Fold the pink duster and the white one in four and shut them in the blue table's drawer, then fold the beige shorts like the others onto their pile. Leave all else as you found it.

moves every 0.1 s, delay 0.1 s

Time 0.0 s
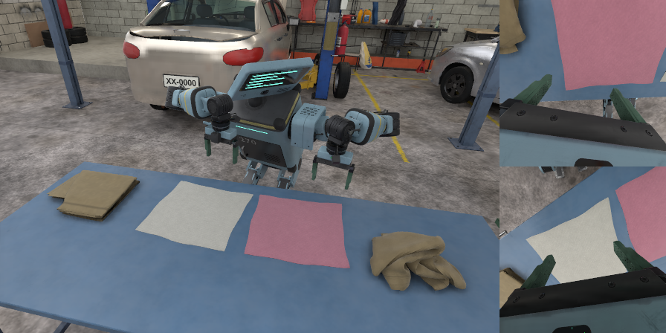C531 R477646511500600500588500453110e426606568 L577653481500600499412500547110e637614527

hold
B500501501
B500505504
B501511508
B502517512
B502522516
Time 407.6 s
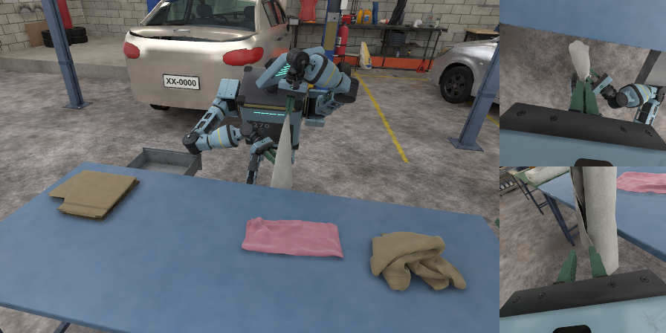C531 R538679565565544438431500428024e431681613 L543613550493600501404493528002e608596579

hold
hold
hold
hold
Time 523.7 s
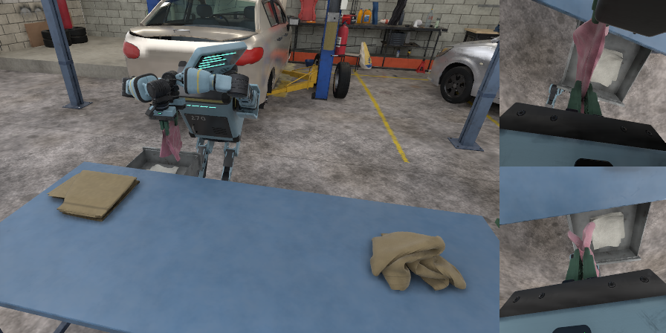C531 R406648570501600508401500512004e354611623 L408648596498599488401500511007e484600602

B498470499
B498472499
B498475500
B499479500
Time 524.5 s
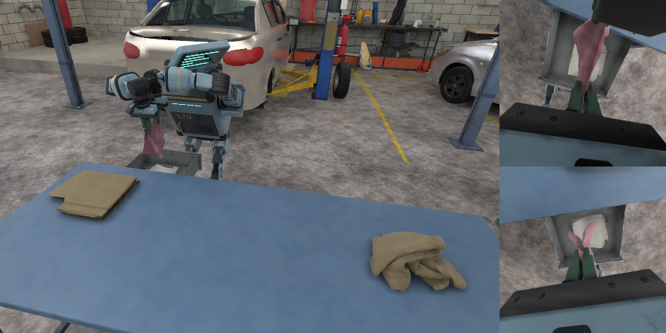C531 R386648575501600508401500512004e336611628 L389648602499599488401500511007e466600607

hold
hold
hold
hold
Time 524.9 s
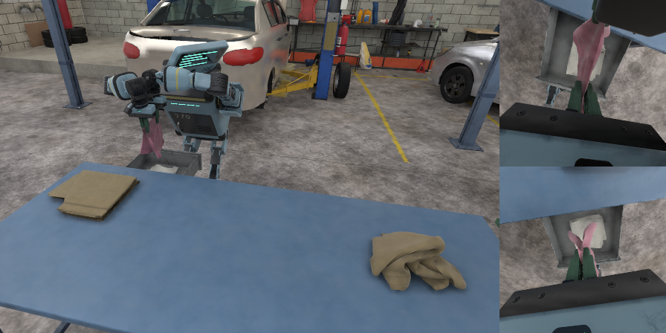C531 R385648575501600508401500512004e335611628 L388648602498599488401500511007e466600607

hold
hold
hold
hold
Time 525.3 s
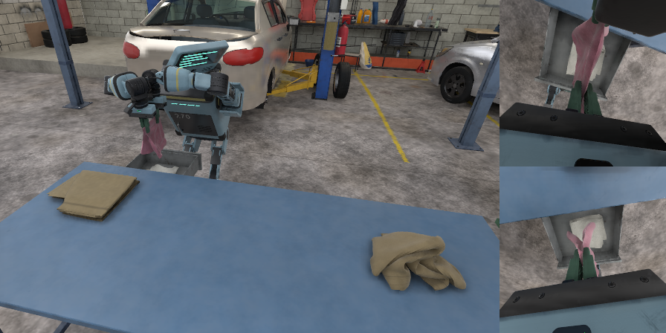C531 R385648575501600508401500512004e335611628 L388648602498599488401500511007e466600607

hold
R500500500
L500500500
hold
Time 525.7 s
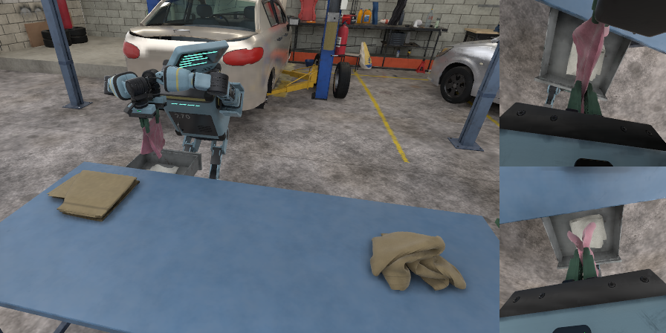C531 R385648576501600508401500512004e335611628 L388648602498599488401500511007e466600607

hold
hold
hold
hold
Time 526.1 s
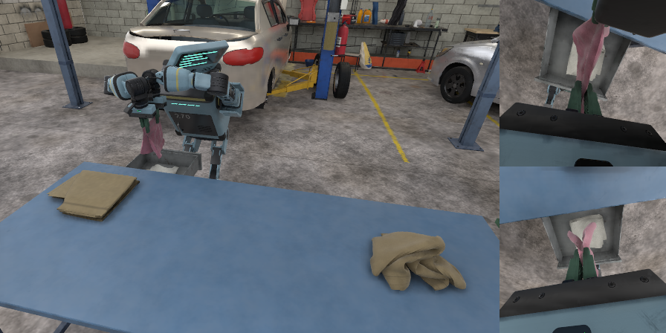C531 R385648576501600508401500512004e335611628 L388648602498599488401500511007e466600607

hold
hold
hold
hold
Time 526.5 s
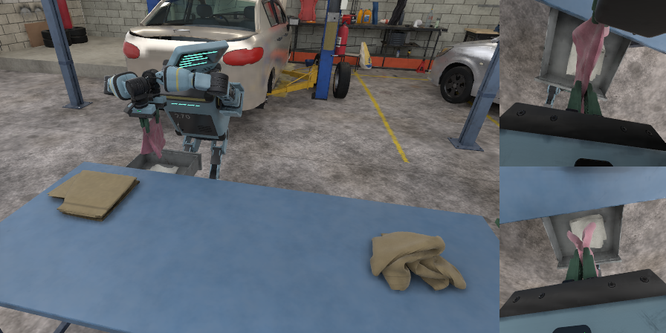C531 R385648576501600508401500512004e335611628 L388648602498599488401500511007e466600607

hold
hold
hold
hold
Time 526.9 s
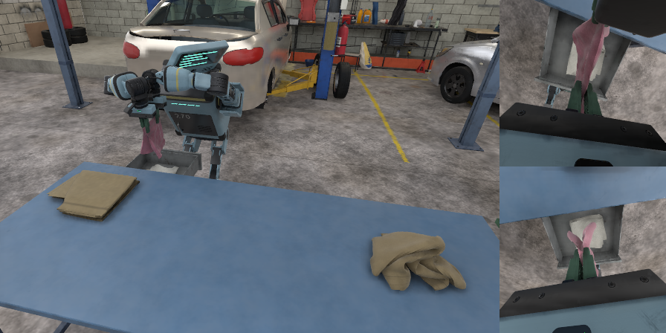C531 R385648576501600508401500512004e335611628 L388648602498599488401500511007e466600607

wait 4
R498500501500500501500 L498500501500500501500
R495500501 L496500501
R491500502501500503500 L493500502501501503500
R487501504502500505500 L490501503502501505500
R483501506502501506500 L487501505503501506500
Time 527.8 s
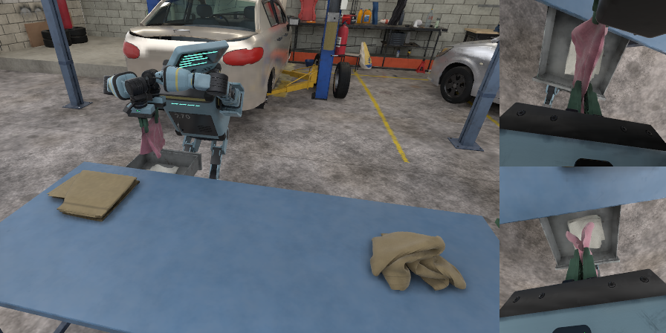C531 R383648576499600509401497512004e334611628 L386648602496599488401497512007e465601607

R479501507502501507500 L483502506503501507500
R477502507502500508500 L481502506503501508500
R477502508502500509500e493493506 L480502507503501508500
R476502508502501509500e493489508 L480503507503502508500
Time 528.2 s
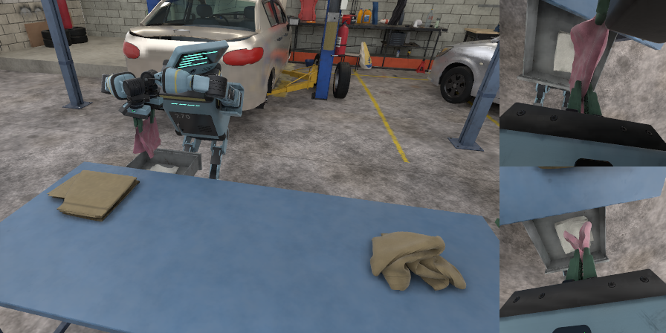C531 R374649578488599511402487512004e331610629 L379649604486599492402487513007e464604606

R476503509502500508500e493490507 L479503508503502509500
R476503509503500508500 L479503508503501509500
R476503508503500508500 L479504508503501508500
R476503509502500508500 L477504508502501508500e492506500
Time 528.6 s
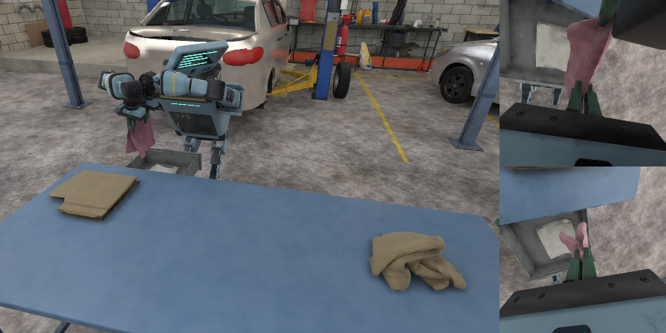C531 R363650582474596514405473512004e327606633 L369650607472596496405472515007e460608604

R474504509502500508500 L476504509502501508500e490505501
R473505510502500507500e490492510 L474504510502501507500e489506501
R473505511502500507500e490489512 L473505510502500507500
R473505512502500507500 L472506511502500507500
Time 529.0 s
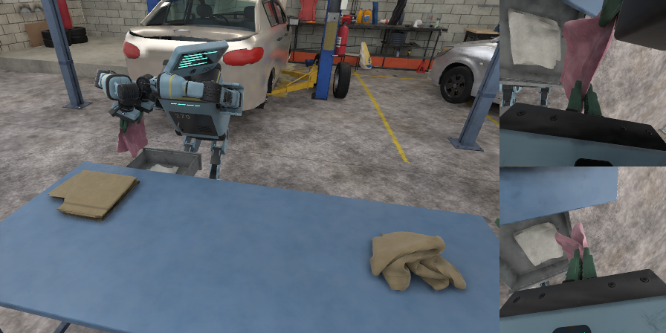C531 R351652585464592516408462512004e321604637 L358652611461592499409462515007e455611605

R473506511502500507500 L472506511502500508500
R474507509502500507500 L473507510502500508500
R477508509502499507500 L475508509502500507500
R480509508502499507500 L479508508502500507500
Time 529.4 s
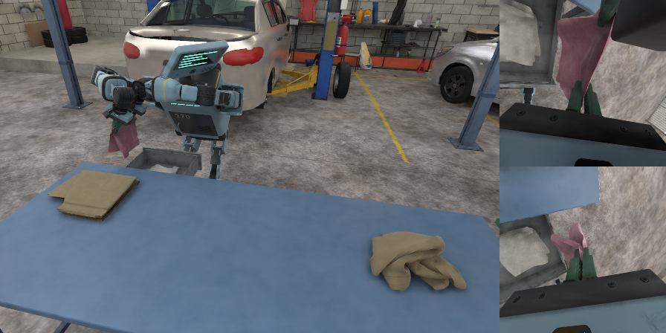C531 R339655589454587518413452511004e316604640 L346655614451587502414451514007e448616605

R483509506502500507500 L482509507501500507500
R487512504502500505500 L486513505501500506500e495507500
R490516503501500504500 L489516504501501504500
R492520503 L491519502
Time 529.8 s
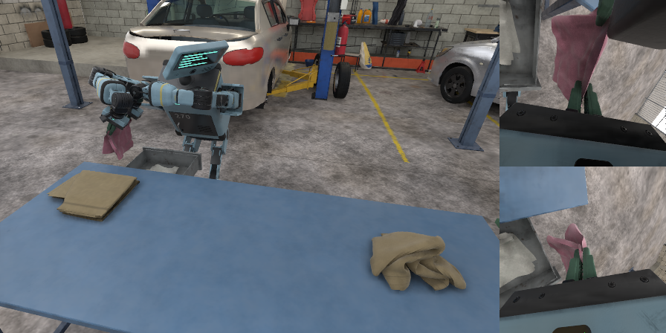C531 R333659591447583519417445509004e314606640 L339659617444583503418444514007e446618605

R492522502501500502500 L492523502500500502500
R494521501 L494522502
R497518501500500501500 L497519501500500501500
R499513501 L499512500500500501500
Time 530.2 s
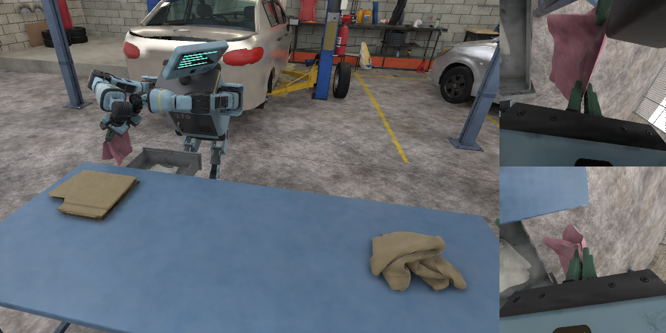C531 R330668592445581520419442509004e312610639 L335668617442581504420442514007e444624605

R500508500e501500499 L500507500
L500503500
R500500500
hold
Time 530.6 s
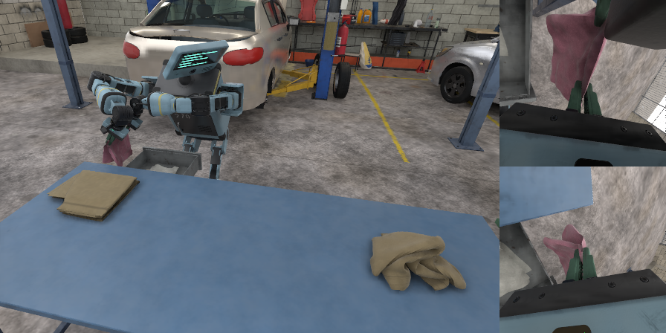C531 R329672592444581520419442509004e312611639 L335672617441581503420441514007e444626604

hold
hold
hold
hold
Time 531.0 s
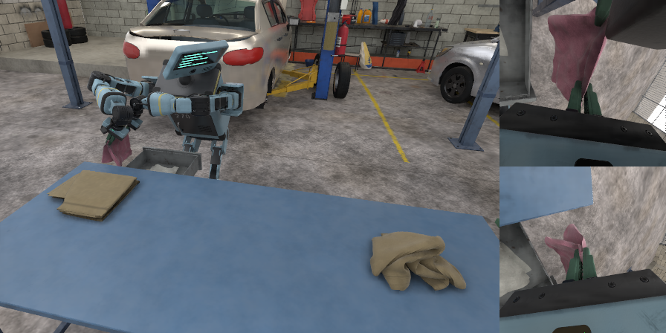C531 R329672592445581520419442509004e312611639 L335672617441581504420441514007e444626604

hold
hold
hold
hold
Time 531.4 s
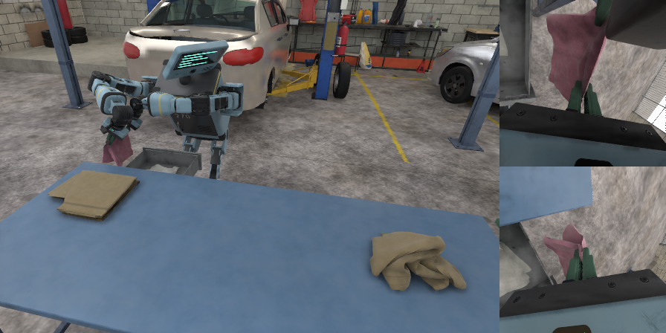C531 R329672592445581520419442509004e312611639 L335672617441581503420441514007e444626604

hold
hold
hold
hold
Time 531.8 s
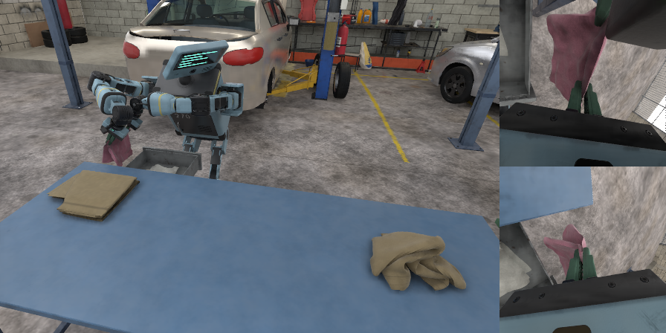C531 R329672592445581520419442509004e312611639 L335672617441581503420441514007e444626604

R501501500 L501502500
R502503500 L502504500
R504507500 L504507500
R506510499 L506510500
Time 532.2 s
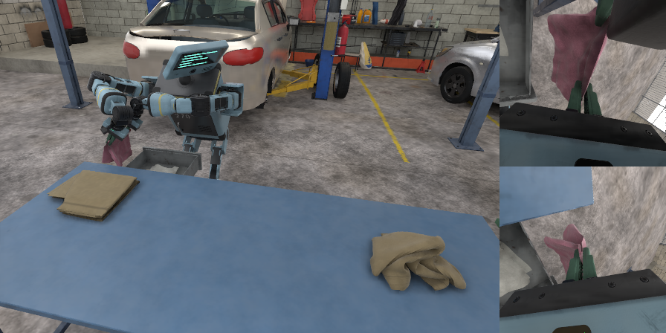C531 R330672592445581520419442509004e312611639 L335672617441581503420441514007e444626604

R508513499 L509513499
R510515499500500499500 L511514499500500499500
R512514499 L512514499e508500495
R514512499 L513513499500500499500
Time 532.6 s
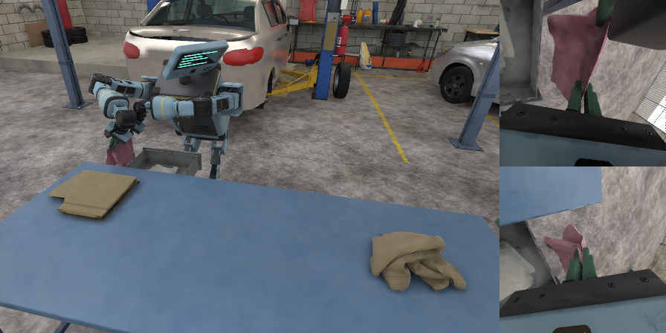C531 R334678592445581520418443509004e314614636 L339678617442581504420442514007e448628602

R515511498499500499500 L515511498
R516510497 L515510498500500499500
R516509497499500499500 L516509497499500498500
R517509497499500499500 L518508497
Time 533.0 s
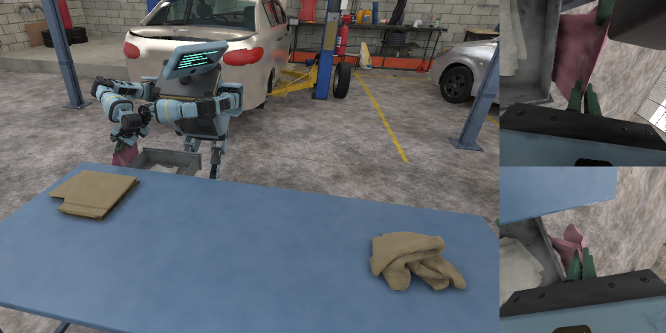C531 R340683591446582519418444509004e318617633 L346683617443582503419443514007e453629600

R518508497499499499500 L519508497499499499500
R519507497499499499500 L519508497499499499500
R519507497499500499500 L518507497499500498500e514496496
R518507497499500499500 L518507497
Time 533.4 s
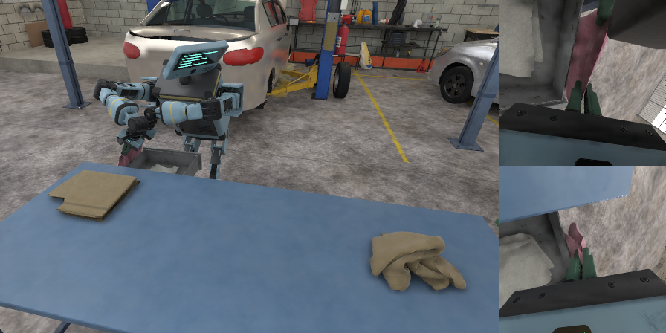C531 R347686590447583518417445509004e321618630 L353686616444583501418444514007e458629598

R518507496499500499500 L518507497499500499500
R518506496499500499500 L518507497498499499500
R519507497498500499500 L519506497
R518506497498499499500e513501494 L519506497499500499500
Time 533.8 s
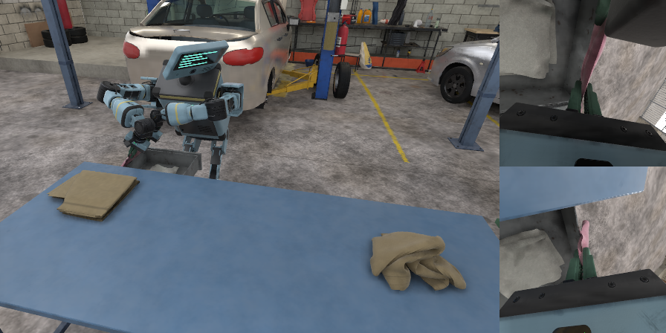C531 R355689589449584517416447510004e327620627 L361689615445584500417446515007e464628597

R518506497499499499500e513502494 L519507497499500499500
R518506496499500499500e514502494 L518507497498500499500
R518508496498500499500e514503494 L517507497
R518508497e513506494 L518507496499499499500
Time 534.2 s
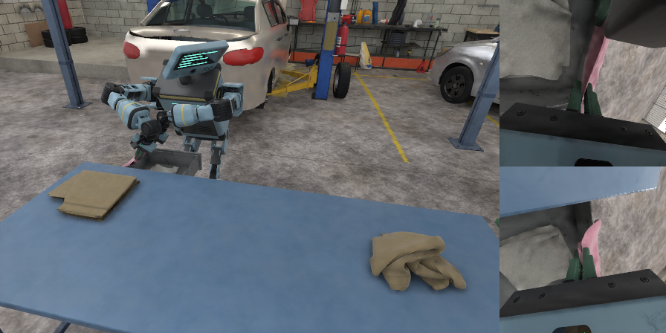C531 R363692588450585515415448511004e332621625 L369692614446584498417447516007e471628596

R517508497498499499500 L518508496499499499500
R517508496 L517508496498500499500
R517508496498500500500 L517509497e514499499
R517509496498500500500 L517509497499499499500
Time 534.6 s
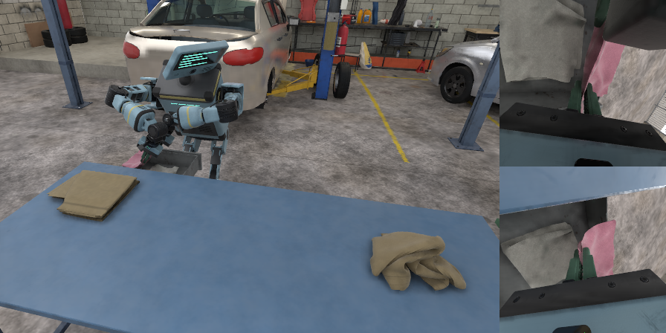C531 R371695587451586512414450511004e338624623 L377695613447585496416449516007e478629596

R517510496498499500500 L517509496498499500500
R516510496498499500500 L516510496498499500500
R515511496498499500500 L515511496498499500500
R514512496497499500500 L514512497497500499500
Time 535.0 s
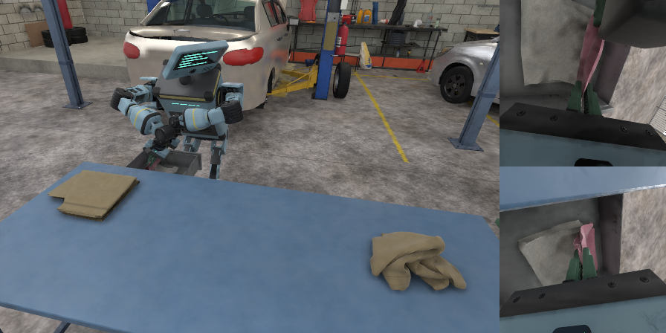C531 R378700586451587510414450512004e344627621 L384699612448585493415449517007e484630595

R513513496497499500500 L514514497497500500500
R513514496497499500500 L514514497497499500500
R513514496497500500500 L514514497498499500500
R513514496497500500500 L513513497498499500500e511508500
